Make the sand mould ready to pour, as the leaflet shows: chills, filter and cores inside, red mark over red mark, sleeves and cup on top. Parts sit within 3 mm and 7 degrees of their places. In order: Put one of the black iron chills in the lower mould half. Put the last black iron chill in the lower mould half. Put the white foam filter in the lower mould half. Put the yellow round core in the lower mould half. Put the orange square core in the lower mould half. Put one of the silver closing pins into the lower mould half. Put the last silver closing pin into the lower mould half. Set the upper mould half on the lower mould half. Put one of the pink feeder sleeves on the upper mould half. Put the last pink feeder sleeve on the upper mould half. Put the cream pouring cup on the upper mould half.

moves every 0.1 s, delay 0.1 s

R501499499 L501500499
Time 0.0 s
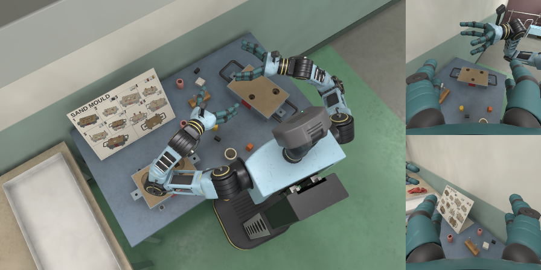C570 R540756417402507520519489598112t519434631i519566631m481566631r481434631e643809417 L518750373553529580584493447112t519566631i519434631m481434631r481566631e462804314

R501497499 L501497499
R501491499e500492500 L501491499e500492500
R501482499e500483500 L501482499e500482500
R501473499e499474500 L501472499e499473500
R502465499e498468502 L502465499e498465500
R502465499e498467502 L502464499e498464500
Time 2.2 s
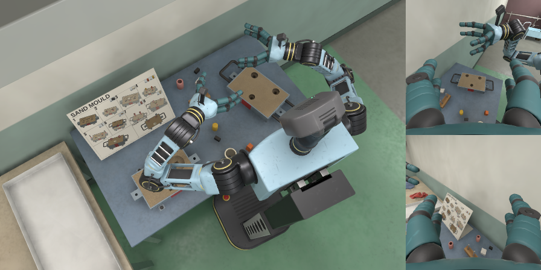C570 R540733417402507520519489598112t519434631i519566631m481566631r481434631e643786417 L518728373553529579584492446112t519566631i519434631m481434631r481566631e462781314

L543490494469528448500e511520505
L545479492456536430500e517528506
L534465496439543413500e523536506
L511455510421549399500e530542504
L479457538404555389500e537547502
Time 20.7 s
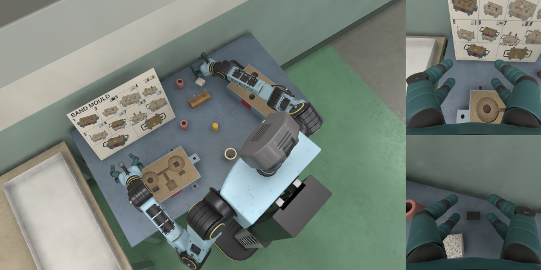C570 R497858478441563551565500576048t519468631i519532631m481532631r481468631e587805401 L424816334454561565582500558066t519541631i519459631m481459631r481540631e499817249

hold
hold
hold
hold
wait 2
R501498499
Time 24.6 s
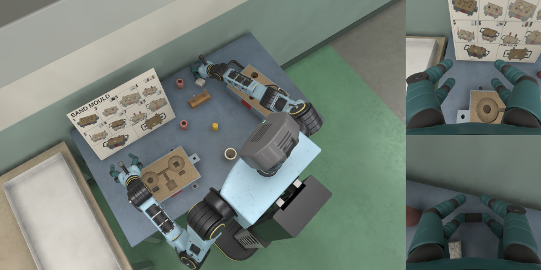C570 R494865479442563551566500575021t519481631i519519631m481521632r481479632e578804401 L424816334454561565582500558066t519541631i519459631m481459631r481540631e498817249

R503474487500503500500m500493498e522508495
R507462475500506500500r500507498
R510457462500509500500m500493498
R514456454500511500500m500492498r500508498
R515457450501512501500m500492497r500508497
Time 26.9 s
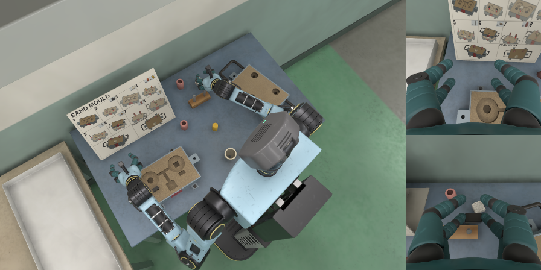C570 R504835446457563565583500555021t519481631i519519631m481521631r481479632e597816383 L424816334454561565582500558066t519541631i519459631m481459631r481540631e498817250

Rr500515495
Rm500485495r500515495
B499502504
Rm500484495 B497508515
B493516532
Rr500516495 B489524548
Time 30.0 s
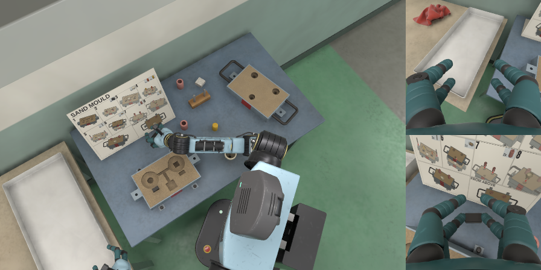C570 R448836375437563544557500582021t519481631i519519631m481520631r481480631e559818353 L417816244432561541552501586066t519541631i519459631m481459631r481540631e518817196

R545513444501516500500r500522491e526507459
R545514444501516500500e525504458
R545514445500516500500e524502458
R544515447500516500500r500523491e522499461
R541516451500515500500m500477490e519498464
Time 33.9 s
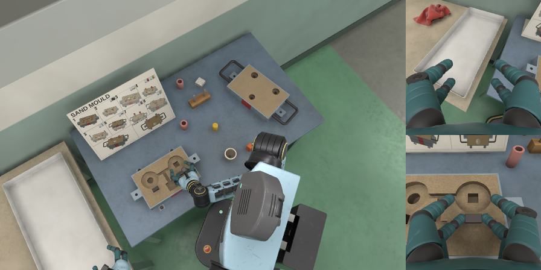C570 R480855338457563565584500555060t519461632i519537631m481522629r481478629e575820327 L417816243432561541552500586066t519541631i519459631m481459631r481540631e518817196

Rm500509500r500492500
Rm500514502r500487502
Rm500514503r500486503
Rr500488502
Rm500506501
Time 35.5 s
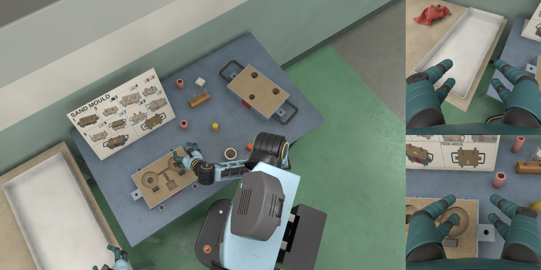C570 R484840358455565561580500560055t519464631i519535631m481535631r481465630e581818338 L417816243432561541552500586066t519541631i519459631m481459631r481540631e518817196

R506486575499495499500e512485543
R503489576499495499500e509484542
R500491576499495499500e505484541
R498493577499495499500e501483540
R497494577499495499500e498482539
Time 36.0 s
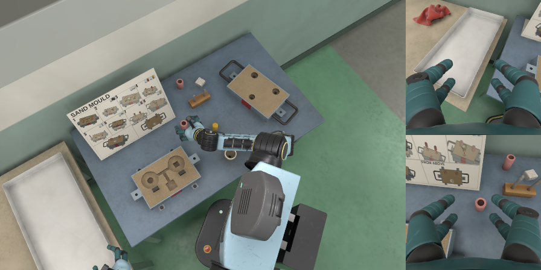C570 R484836387452567556575499566057t519463631i519536631m481537631r481463630e586812355 L417816244432561541552500586066t519541631i519459631m481459631r481540631e518817196

R496495577499495499500e495481538
R496495576499495499500e493480538
R496496576499495499500e490479537
R496496576499495499500e487478536
R496496577499495499500e484477535
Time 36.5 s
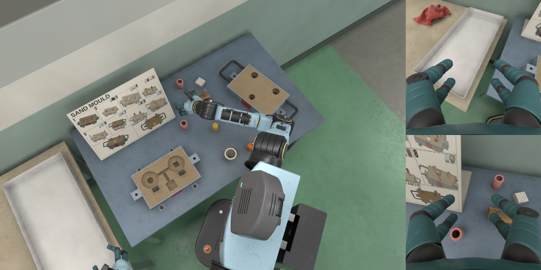C570 R482835417449569551571499571057t519463631i519537631m481537631r481463630e584805370 L417816244432561541552500586066t519541631i519459631m481459631r481540631e518817196

R496496577499495499500e481476534
R496497576499495499500e477476533
R499498576499495499500
R504501575499496499500
R517509567499496499500
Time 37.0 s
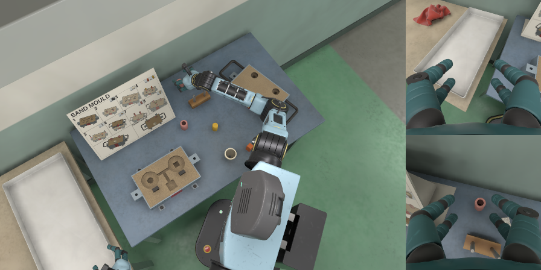C570 R479834446447571546565500576057t519463631i519537631m481537631r481463630e576796383 L417816244432561541552501586066t519541631i519459631m481459631r481540631e518817196

R531518554499495498500
R545529531499495498500
R554537509499495498500
R553543494499496498500
R545547490499496498500
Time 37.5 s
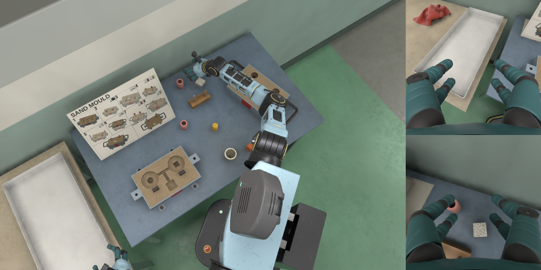C570 R492843462445573541560500580057t519463631i519537631m481537631r481463630e575791387 L417816244432561541552501586066t519541631i519459631m481459631r481540631e518817196

R528547493499497499500
R512542499499497499500
R502530501
hold
hold
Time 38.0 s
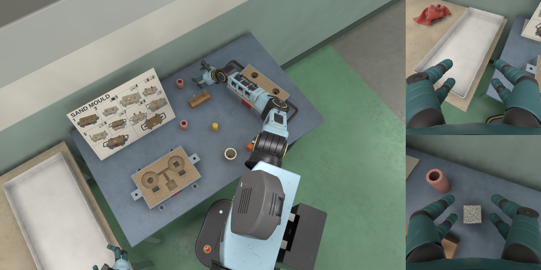C570 R500859461444574537556501583057t519463631i519537631m481537631r481463630e577795383 L417816244432561541552501586066t519541631i519459631m481459631r481540631e518817196

hold
hold
hold
hold
hold
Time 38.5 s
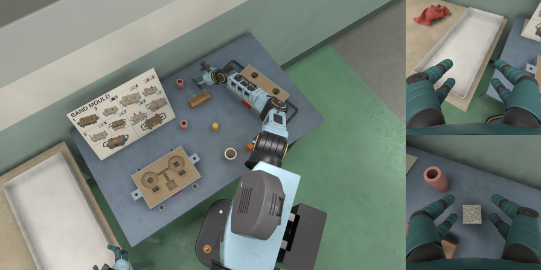C570 R500860461445574537556501583057t519463631i519537631m481537631r481463630e576796383 L417816244432561541552501586066t519541631i519459631m481459631r481540631e518817196

R500499498
R500498497
hold
hold
hold
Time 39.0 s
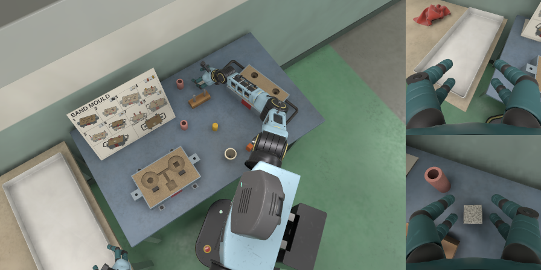C570 R500860461445574537556501583057t519463631i519537631m481537631r481463630e576796383 L417816244432561541552501586066t519541631i519459631m481459631r481540631e518817196

R498506500501500500500
R496513501
R495517502
R495517502
R496511501
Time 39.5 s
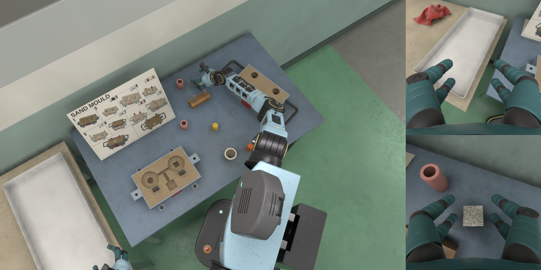C570 R499863461445574538556500583057t519463631i519537631m481537631r481463630e573797383 L417816244432561541552501586066t519541631i519459631m481459631r481540631e518817196

hold
hold
hold
hold
Rt500512500i500488500m500488500r500512500
hold
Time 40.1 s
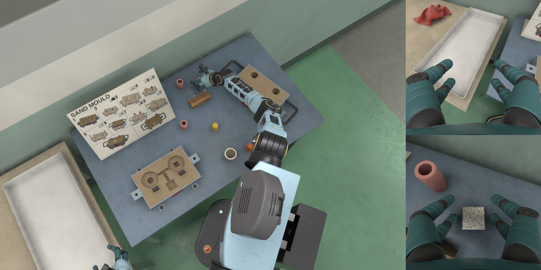C570 R498866462445574538556500583057t519463631i519537631m481537631r481463630e570798382 L417816244432561541552501586066t519541631i519459631m481459631r481540631e518817196

Rt500505500i500496500m500496500r500504500
Rt500504499i500493499m500493499r500507499
R501499499t500509498i500486497m500486497r500514497
Rt500514496i500479494m500479494r500521494
Rt500510497
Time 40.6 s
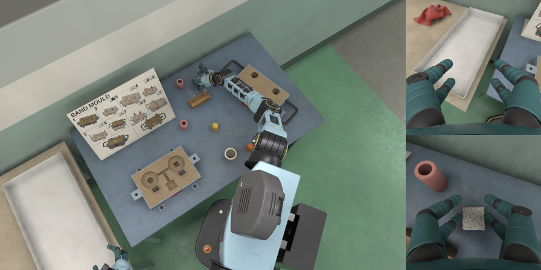C570 R498866462445574538556500583030t519476630i519523630m481526631r481474630e570798382 L417816244432561541552501586066t519541631i519459631m481459631r481540631e518817196

Rt500495502i500508502m500498500r500501500
Rr500501501
Ri500513504r500502501
Rm500496500
Rr500504500
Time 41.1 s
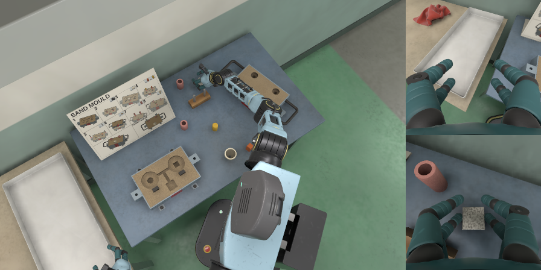C570 R498866462445574538556500583028t519477631i519522630m481527631r481473631e570798382 L417816244432561541552501586066t519541631i519459631m481459631r481540631e518817196

Rm500495500r500505500
Rr500505499
Rm500494499r500506499
R500490499500498500500
R500472499500496500500
R500452499501493500500m500493498r500507498e523479511
R500436498501489500500
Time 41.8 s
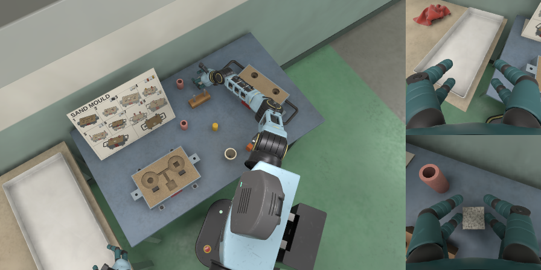C570 R498862462444574537555500584031t519476631i519524631m481526632r481474632e571798383 L417816244432561541552501586066t519541631i519459631m481459631r481540631e518817196

R499429493500487500500m500493498
R497427484500485500500m500492498r500508498
R493434471500484500500
R489446456500484500500
R486464442499484500500m500491498r500509498
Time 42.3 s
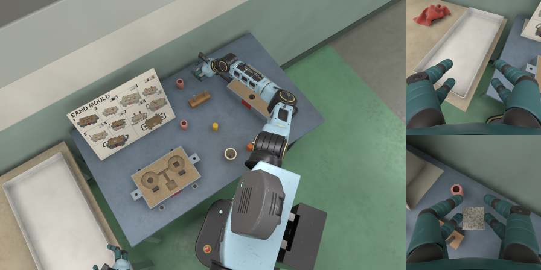C570 R497837457439574528540499592031t519476631i519524631m481526631r481474632e582787387 L417816244432561541552501586066t519541631i519459631m481459631r481540631e518817196

R485481433499484500500
R484494428499484500500
R484502426499484500500m500490498r500510497e516507486
R484507426499485500500e514506487
R483509425499485501500m500489498r500510497e511505489
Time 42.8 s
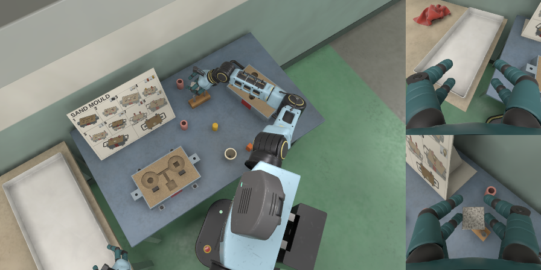C570 R491831432435575514521499598031t519476631i519524631m481526631r481474631e591787383 L417816244432561541552501586066t519541631i519459631m481459631r481540631e518817196

R483509425499485501500r500510497
R483509425499484501500r500511497
R484509425499484500500m500488497
R484510425500484500500
R484510425500484500500
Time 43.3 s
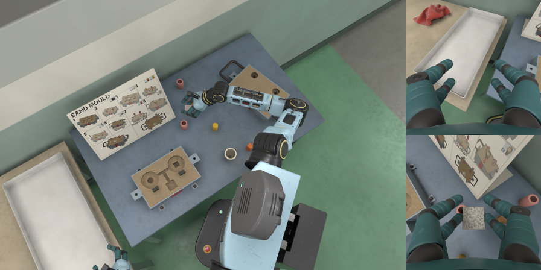C570 R485835403433575501501499600031t519476631i519524631m481526632r481474631e594789379 L417816244432561541552501586066t519541631i519459631m481459631r481540631e518817196

R483509425499484501500m500487496r500512497
R483509426499484501500e490509501
R483509426499485501500m500487496
R484509426499485500500r500513497
R484509425499485500500m500486496
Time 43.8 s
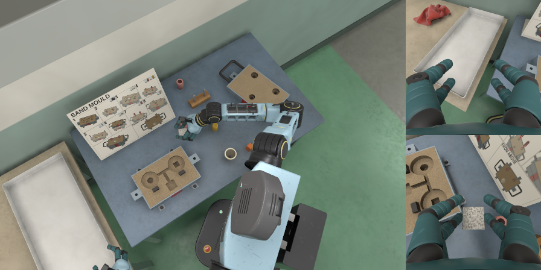C570 R478839375434574488481499598031t519476631i519524631m481526631r481474631e591792379 L417816244432561541552501586066t519541631i519459631m481459631r481540631e518817196

R484509425499484500500
R484509425500484501500r500514497
R483509425500484501500m500486496
R483509425500484501500
R484510427499485500500m500485496r500515496
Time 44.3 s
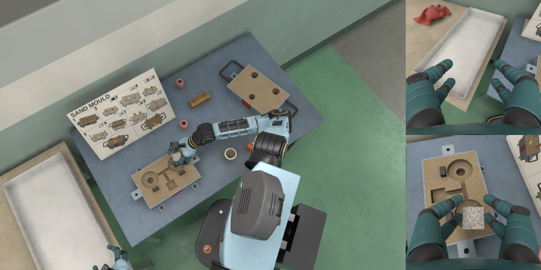C570 R472843347438575475462499593031t519476631i519524631m481525631r481474631e583802375 L417816244432561541552501586066t519541631i519459631m481459631r481540631e518817196

R485511430499485500500
R488514440499487500500
R491519453500489501500r500516496
R494518469
R497514483m500484496
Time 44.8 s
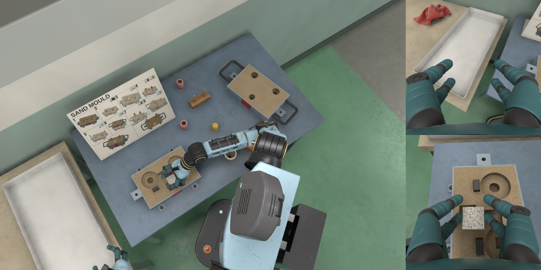C570 R468849323443575465447499585031t519476631i519524631m481525631r481474631e572811366 L417816243432561541552500586066t519541631i519459631m481459631r481540631e518817196

R499507492500498500500r500517495
hold
R501500499
Rm500483495
Rr500518495
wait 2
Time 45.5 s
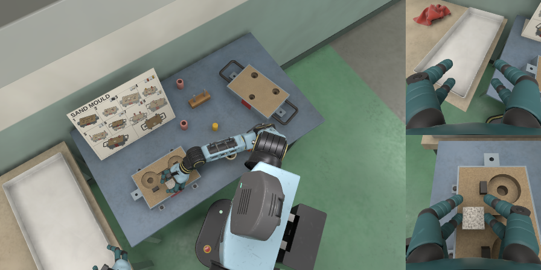C570 R467851320444575464445499583031t519476631i519524631m481525631r481475631e570813364 L417816244432561541552500586066t519541631i519459631m481459631r481540631e518817196

R502500501m500482495
hold
Rr500519494
Rm500482494
Rm500481494
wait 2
R501500500r500520494
R500502499
R500504499m500480494
R500506499r500520493
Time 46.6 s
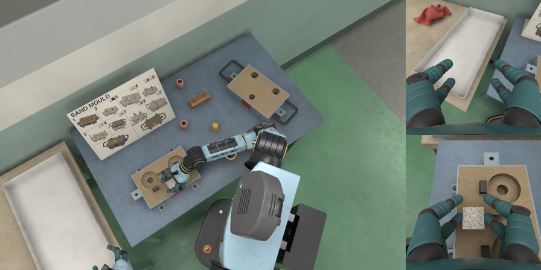C570 R467851320444575464445499583031t519476631i519524631m481525631r481475631e570813364 L417816244432561541552500586066t519541631i519459631m481459631r481540631e518817196

R501507499
R501508499r500521493
R501507500m500479493
R501505500
Rr500521493
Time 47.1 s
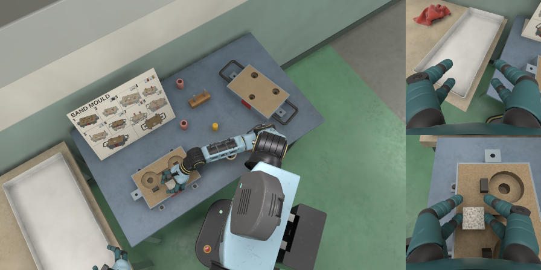C570 R467854320444575464445499583031t519476631i519524631m481525631r481475631e570813364 L417816244432561541552500586066t519541631i519459631m481459631r481540631e518817196

R501501500
hold
Rm500478493r500522493
hold
Rt500497500i500503500m500480493r500519493
Rt500485500i500515500m500493496r500507496
Rt500478500i500522500m500503499r500496499
